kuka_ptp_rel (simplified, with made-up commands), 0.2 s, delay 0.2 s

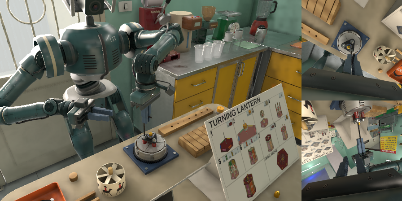R joints 1 56 -17 137 -156 18 -150, 443 -146 1013, 78 63 0, -63 78 -1, 22. L joints 107 2 -104 65 -68 86 79, 512 -32 990, 0 0 -100, 33 -94 -1, 5. Torso joints 349. Base. Camera 1049 -415 1456, -69 52 -51, 60 80 1

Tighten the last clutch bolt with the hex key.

L: PTP_REL {A1 1.52, A2 0.28, A3 -2.11, A4 1.32, A5 2.10, A6 -1.52, A7 24.19}
L: GRIP(0.0)
